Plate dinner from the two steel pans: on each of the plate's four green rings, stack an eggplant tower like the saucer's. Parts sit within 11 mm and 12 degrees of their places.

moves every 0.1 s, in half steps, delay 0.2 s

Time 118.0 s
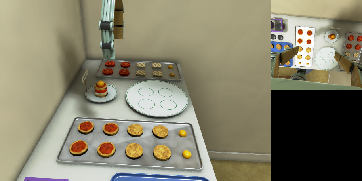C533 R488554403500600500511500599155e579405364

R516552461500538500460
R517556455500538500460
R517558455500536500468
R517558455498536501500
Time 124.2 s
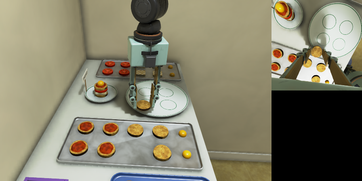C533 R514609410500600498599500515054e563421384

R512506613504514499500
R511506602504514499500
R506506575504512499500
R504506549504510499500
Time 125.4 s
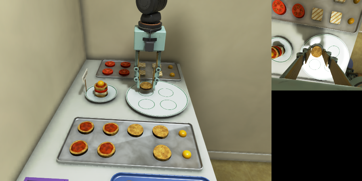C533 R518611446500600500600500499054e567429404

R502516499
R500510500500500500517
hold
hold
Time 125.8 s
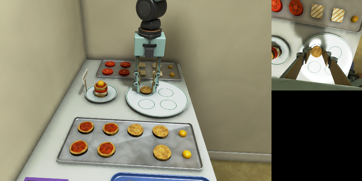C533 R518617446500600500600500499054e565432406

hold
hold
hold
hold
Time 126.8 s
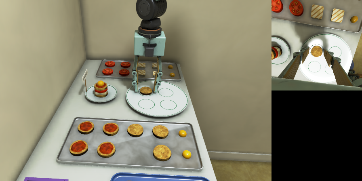C533 R518615446500600500600500499072e566431405

R483490400
R478506384
R478506380
R479504381
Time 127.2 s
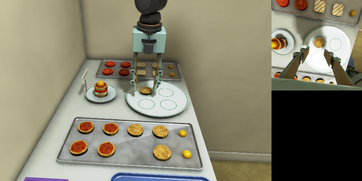C533 R515609433500600501600500499072e566424395

R479506381
R480504383
R480504383
R481508397
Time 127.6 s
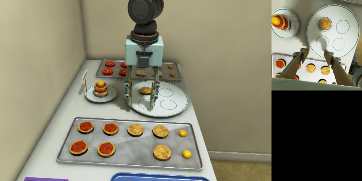C533 R511610409500600502600500499072e561422381

R486510414
R490514440
R494514465
R496510485
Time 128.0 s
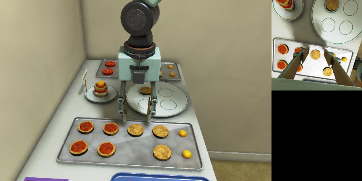C533 R507612387501600502600500499072e556421368

hold
R500500500
hold
hold
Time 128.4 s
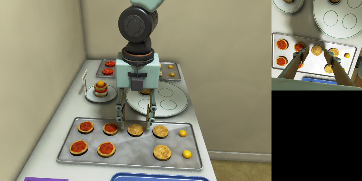C533 R506613382500600501600500499072e554422366

hold
R500512500
R500522500
R500526500
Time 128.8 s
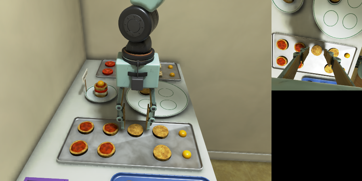C533 R506613383500600500600500499072e554422366

R501520502
R500510500
R500504500
hold
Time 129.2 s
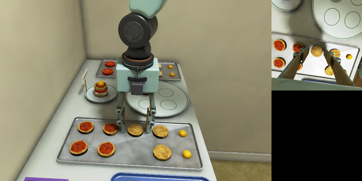C533 R506618383500600500600500499072e551425367

R500500500500500500482
hold
hold
hold
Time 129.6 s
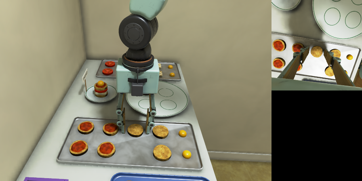C533 R506618383500600500600500499071e550425367

hold
R500500500500500500497
hold
hold
R500488500
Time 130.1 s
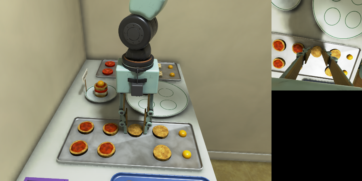C533 R506618383500600500600500499054e550426367

R501472502
R505452516
R510446537
R520464570
R528490599
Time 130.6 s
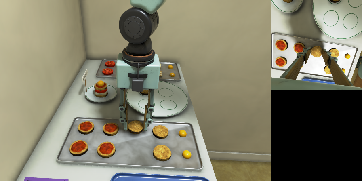C533 R506613384500600500600500499054e554422367

R530508615
R533510615500500500500
R532510606
R526510592
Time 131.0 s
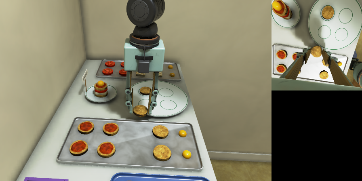C533 R511609402500600499600500499054e561420378

R517508567
R512506543
R506506521
hold
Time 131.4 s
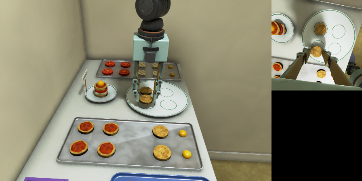C533 R517611420499600498600501499054e565423390

hold
hold
R500512500
R500526497502500499500
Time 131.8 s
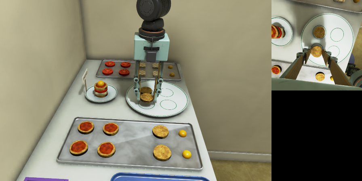C533 R518611423500600499600500499054e565423392

R500532497
R500526500
R501514502
R500508500500500500518
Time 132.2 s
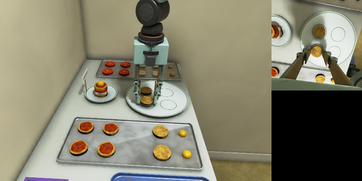C533 R518615423501600500600499499054e562426393

R499502498
hold
hold
hold
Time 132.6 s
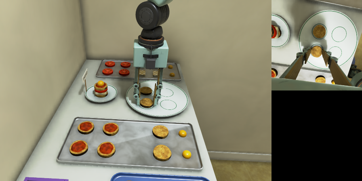C533 R518618423500600500600500499060e561427393

hold
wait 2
R500488500
R500476497
R504458482
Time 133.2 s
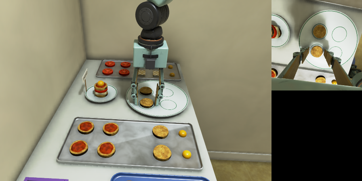C533 R518618423500600500600500499073e561427393

R506454461
R511466427
R516490398500500500500
R517506382
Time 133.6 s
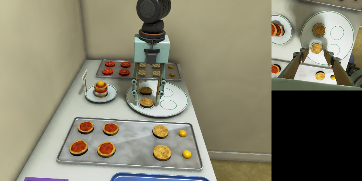C533 R518610419500600500600500499073e565422389

R519506378
R519504381
R519504381
R519504381
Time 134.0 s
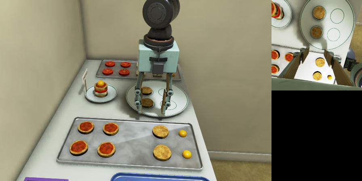C533 R521610397500600502600500499073e564417375

R517506382
R516508394
R514510412
R512514439
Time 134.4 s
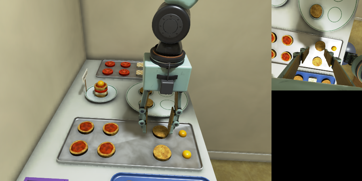C533 R525610373500600502600500499073e562414359

R507514462
R502510483
hold
hold
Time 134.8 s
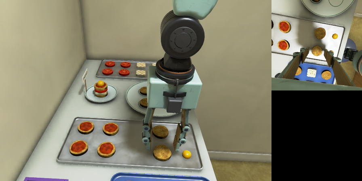C533 R527612359500600502600500499073e560415351

hold
R500514503
R500524503
R500528503
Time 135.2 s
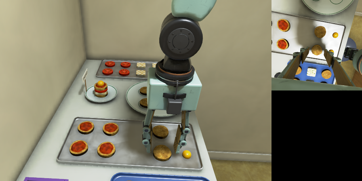C533 R527613358500600501600500499073e559415351

R500520500
R500512500
hold
hold
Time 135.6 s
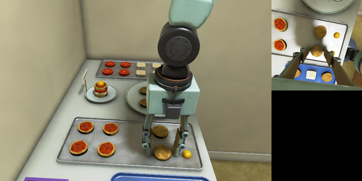C533 R527618359500600500600500499073e555419353

R500498500500500500481
hold
hold
hold
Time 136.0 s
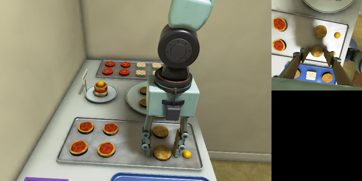C533 R527618359500600500600500499073e554419353

hold
hold
hold
R500500500500500500497
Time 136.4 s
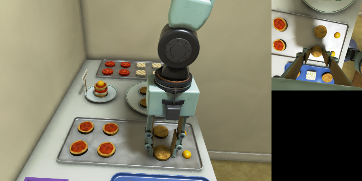C533 R527618359500600500600500499055e554419353

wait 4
R500490500
R501474502
R504452515
R507444532
R514462569
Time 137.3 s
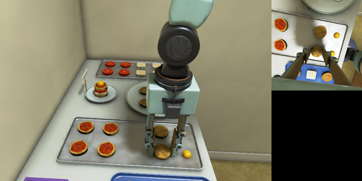C533 R527616359500600500600500499054e557417352

R520488600
R523504618
R523506618
R524506619
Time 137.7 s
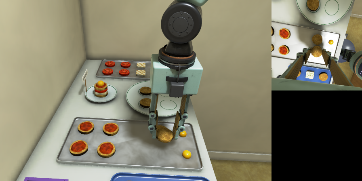C533 R530608371500600500600500499054e566412360

R525506621
R526506618
R524506616
R523508608
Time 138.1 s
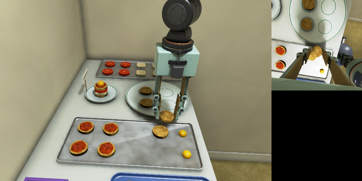C533 R535609395500600498600500499054e571414377

R520506594
R514506569504500499500
R509506543
R504506519
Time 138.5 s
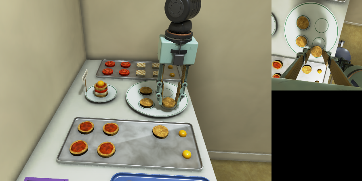C533 R539610417500600498600500499054e575416391

hold
hold
hold
R501512502
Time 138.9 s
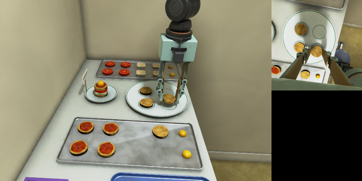C533 R541611422500600499600500499054e576418395

R501526502
R500532500
R500526500
R500516500
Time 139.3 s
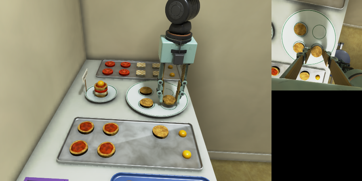C533 R541614423500600500600500499054e574419396

R500508500500500500518
hold
hold
hold
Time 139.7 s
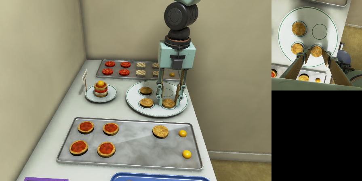C533 R541618423500600500600500499054e572422398

hold
hold
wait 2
R500488500
R499474496
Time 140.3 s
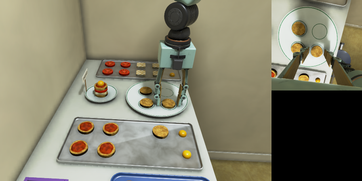C533 R541618422500600500600500499073e572422398

R493458478
R487456455
R477472422
R469494398
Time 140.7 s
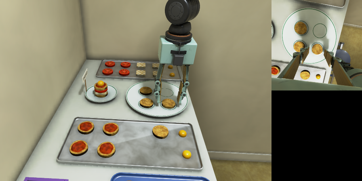C533 R540613421500600500600500499073e574418394

R464508387500500500500
R465508386
R470508395
R471512407
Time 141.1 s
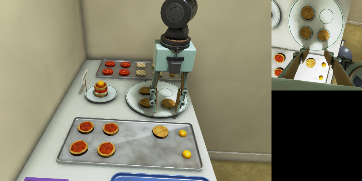C533 R534610399501600502600500499073e570415380

R481514434
R489514461
R495512484
hold
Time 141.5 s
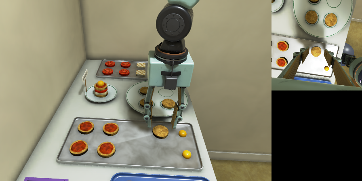C533 R528612383501600502600499499073e564416368

hold
hold
R500512500
R501522502
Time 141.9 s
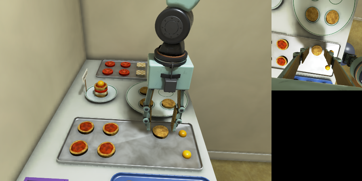C533 R528613382500600501600500499073e562416368

R501526502
R501520502
R500510500
hold
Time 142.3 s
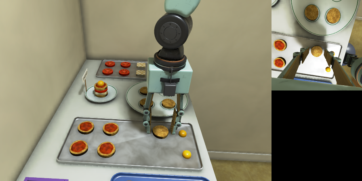C533 R528617382500600500600500499073e559419369

hold
R500500500500500500481
hold
hold
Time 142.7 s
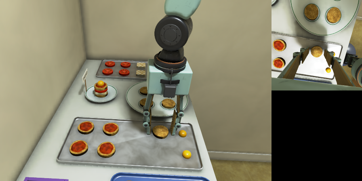C533 R528618382500600500600500499073e558420370

hold
hold
hold
R500500500500500500497
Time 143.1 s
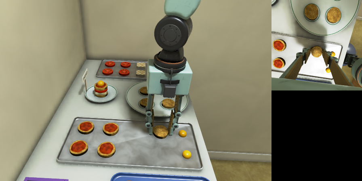C533 R528618382500600500600500499055e558420370

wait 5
R500488500
R501474502
R502454513
R505444534
R513460568
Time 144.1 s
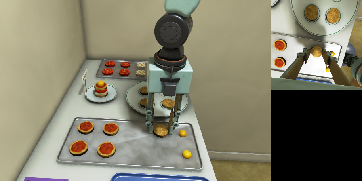C533 R528616382500600500600500499054e560418369

R518486598
R520506617
R524506619
R524506619
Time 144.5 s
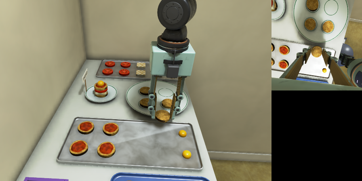C533 R530608394500600500600500499054e570414375

R522506620
R524506619
R524506616
R520508607
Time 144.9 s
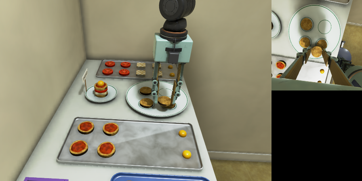C533 R535609418500600498600500499054e575417391

R518506594
R513508568
R508508541
R504504519
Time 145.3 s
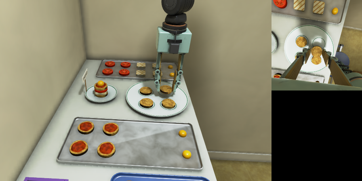C533 R540610440500600498600500499054e579421404

hold
R500500500
hold
hold
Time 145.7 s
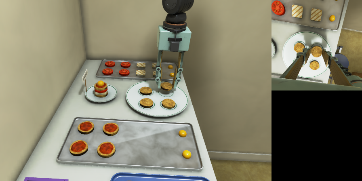C533 R541611446500600499600500499054e580422407

hold
R500514500
R500528500
R498532501
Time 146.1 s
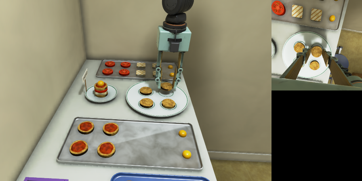C533 R541611446500600500600500499054e580422407

R500526500
R500514500
R500508500500500500517
R500502500
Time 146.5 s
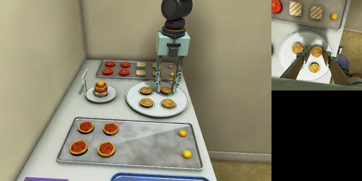C533 R541616446500600500600500499054e577425409

hold
hold
hold
hold
